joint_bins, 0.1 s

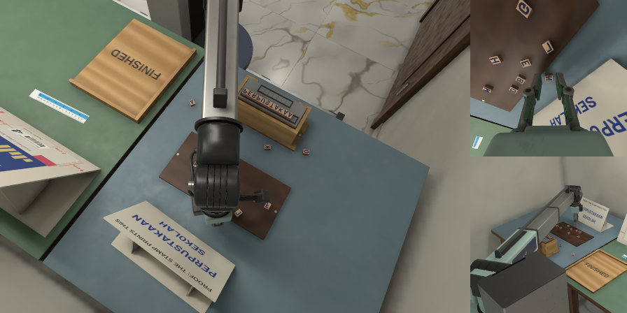R joints 60 85 268 259 0 -85 80, 537 -853 36, 0 0 -100, 64 -77 0, 26. Torso joints 644. Camera 603 -979 743, -13 36 -92, 86 50 7

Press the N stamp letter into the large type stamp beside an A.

128 128 128 128 128 128 128 69 128
